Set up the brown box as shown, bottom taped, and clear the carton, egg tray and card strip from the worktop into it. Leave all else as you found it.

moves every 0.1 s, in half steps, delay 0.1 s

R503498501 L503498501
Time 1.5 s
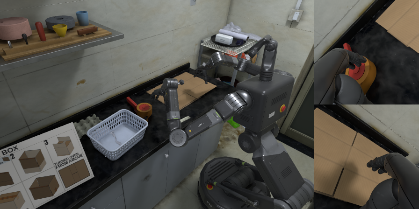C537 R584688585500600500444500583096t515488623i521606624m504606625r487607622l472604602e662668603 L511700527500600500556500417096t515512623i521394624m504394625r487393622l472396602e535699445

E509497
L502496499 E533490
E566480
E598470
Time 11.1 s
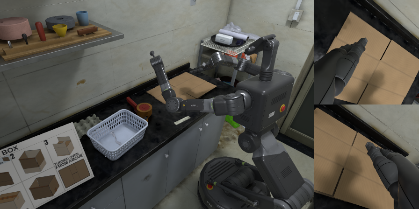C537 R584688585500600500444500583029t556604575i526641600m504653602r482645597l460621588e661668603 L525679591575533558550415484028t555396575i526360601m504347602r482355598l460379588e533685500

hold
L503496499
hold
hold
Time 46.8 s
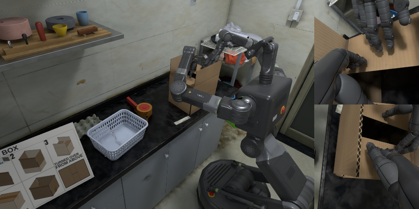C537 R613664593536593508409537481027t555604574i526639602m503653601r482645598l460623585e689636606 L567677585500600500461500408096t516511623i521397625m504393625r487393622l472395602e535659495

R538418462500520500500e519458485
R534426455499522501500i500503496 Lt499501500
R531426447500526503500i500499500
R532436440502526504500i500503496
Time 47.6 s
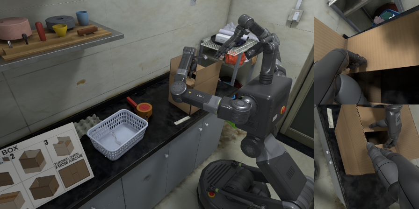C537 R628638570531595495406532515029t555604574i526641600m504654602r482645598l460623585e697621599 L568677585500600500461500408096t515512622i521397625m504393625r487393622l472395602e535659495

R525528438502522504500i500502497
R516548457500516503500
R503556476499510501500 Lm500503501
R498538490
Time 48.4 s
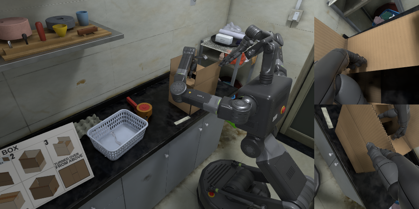C537 R633649559528596491409529530028t555604574i526640601m504654602r482645598l460623585e702622599 L567677585500600500461500408096t515513622i521397625m504394626r487393622l472395602e535659495

Ri500503496 Lt500497501
Lt500496501
Lt500496501
Lt500495501
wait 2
Lt499497500
Lm500501501
hold
Lt500498501
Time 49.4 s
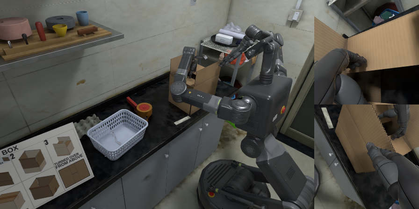C537 R633649559528596491409529530028t555604574i526640601m504654602r482645598l460623585e702622599 L567677585500600500461500408096t515509623i521396625m504394626r487393622l472395602e535659495

hold
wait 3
Lt500499500
Lm500500499
hold
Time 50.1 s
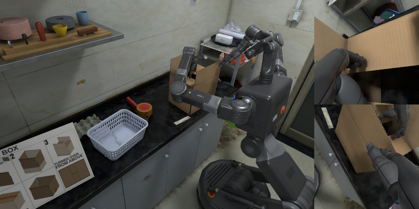C537 R633649559528596491409529530028t555604574i526640601m504654602r482645598l460623585e702622599 L567677585500600500461500408096t515509623i521396625m504394626r487393622l472395602e535659495

R499498499
R485500505 Lt501499500
R469500512
R461502515 Lm501500501
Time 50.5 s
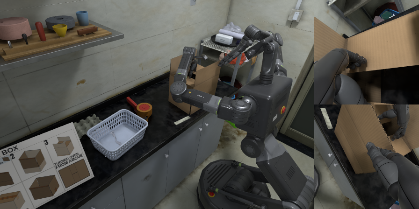C537 R629649560528596491409529530028t555604574i526641601m504654602r483644599l460623585e699622600 L567677585500600500461500408096t515509623i521396625m504394625r487393622l472395602e535659495

R459502517 Lt501499500
R462506517 Lm501500501
R465508519e482500502
R468514522i500499500
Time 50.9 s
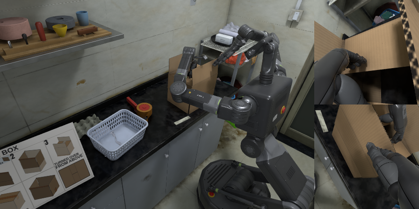C537 R622650564528596491409529530028t555604574i526641601m504653602r483642601l460623585e695623600 L567677585500600500461500408096t515508623i521396625m504393625r487393622l472395602e535659495

R472518524i500503496m500501499r499503496 Lt502500500
R475524523r498503496 Lm501502500
R478528521r498504495 Lt502501500
R482532516m499500499
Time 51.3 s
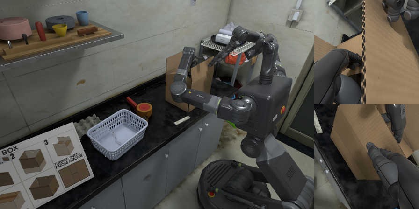C537 R616656570527596491409529530028t555604574i526641601m505653603r482644598l460623585e692625602 L567677585500600500461500408096t515507623i521396625m504394625r487393622l472395602e535659495

R486534512i501503496r499503496
R492524506i500499500m499501498
Ri501503496 Lt503501500
Rr499502498
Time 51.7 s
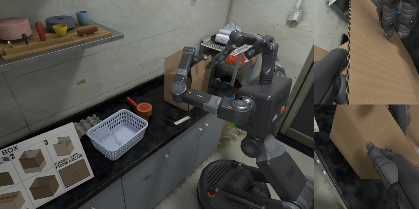C537 R614660571527596491409528530027t555604574i526640602m504653602r482645597l460623585e691628603 L567677585500600500461500408096t515508623i521396625m504394625r487393622l472395602e535659495

Rr499503497
Rm500501499r499502498
Lm500500501
Ri500499500
Ri500503496 Lt502500500
hold
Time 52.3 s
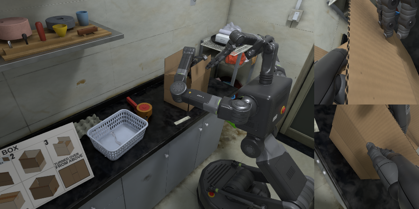C537 R614660571527596491409528530027t555604574i526639602m504653602r482645597l460623585e691628603 L567677585500600500461500408096t516508623i521396625m504394626r487393622l472395602e535659495

Lm500499500
Lt501500500
Ri500499500
Ri500502497
Lm501499499
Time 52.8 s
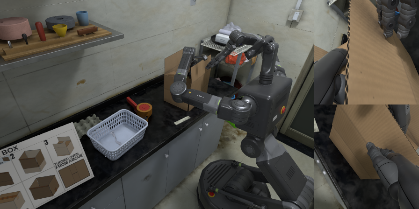C537 R614660572527596491409528530028t555604574i526640602m504653602r482645597l460623585e691628603 L567677585500600500461500408096t516508623i521396625m504394626r487393622l472395602e535659495

hold
Lt501500500
Rr500502498
hold
Rm500501499
Rr499503496
Rm500502499r499502497
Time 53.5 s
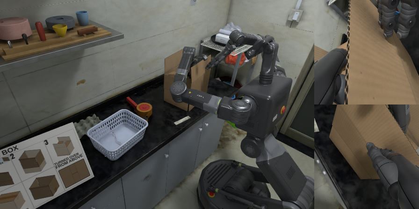C537 R614661572527596491409528530028t555604574i526640601m504653602r482645598l460623585e691628603 L567677585500600500461500408096t516508623i521396625m504393625r487393622l472395602e535659495

hold
Rr499502497 Lt501500500
Rr499501498
Rm499501499 Lm500500501
hold
Rm500502497r500500499
Rm500499501r500500499
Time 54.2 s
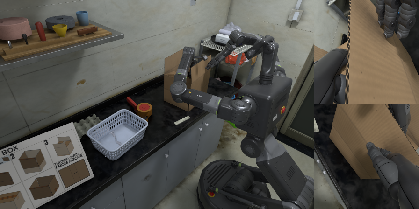C537 R614661572527596491409528530028t555604574i526640601m504653603r482645597l460623585e691628603 L567677585500600500461500408096t516508623i521396625m504393625r487393622l472395602e535659495

Rm500498501r499500500
Rm499504494r499501500
Rm500501499r499502498
Rm500504495r499501499
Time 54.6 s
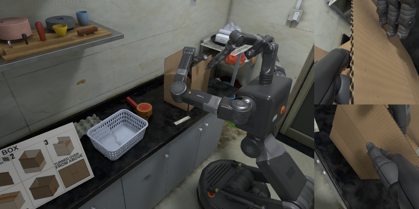C537 R614661572527596491409529530027t555604574i526640601m504651606r483643599l460623585e691628603 L567677585500600500461500408096t516508623i521396625m504393626r487393622l472395602e535659495

Rm500502497 Lt501500500
Rm500503496
Lt500500501
hold
Rr499502498 Lm501500500
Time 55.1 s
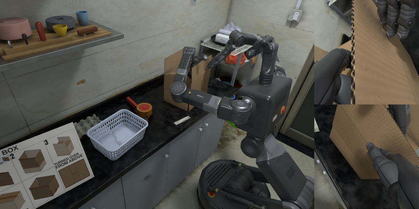C537 R614661572527596491409529530027t555604574i526640601m504650606r483643599l460623585e691628603 L567677585500600500461500408096t516508624i521396625m504394626r487393622l472395602e535659495

Lt500500499
hold
Rr498503498
Rr498503497
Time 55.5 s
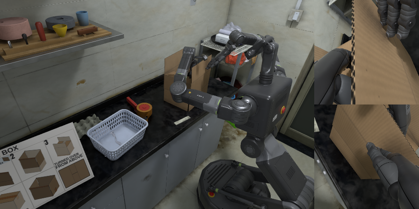C537 R614661572527596491409529530027t555604574i526640601m504650606r483643599l460623585e691628603 L567677585500600500461500408096t516508623i521396625m504393625r487393622l472395602e535659495

Rr498505495
Rr498504495 Lm500501499
hold
Rr499504495
